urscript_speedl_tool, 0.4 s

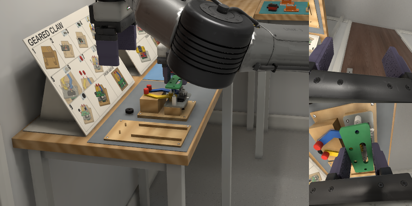R 41 502 1390, 0 100 1, 96 0 -27, 42. L -84 290 973, 0 100 0, -28 0 -96, 94. Camera 605, -2 38 92, 100 4 0

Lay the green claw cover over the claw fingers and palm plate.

speedl(in_tool([0.001, -0.001, 0.019, -0.02, 0.01, 0.02]), a=5) # right
rq_move(163) # right
speedl(in_tool([0.000, 0.000, 0.000, 0.00, 0.00, 0.00]), a=5) # left
rq_move(0) # left
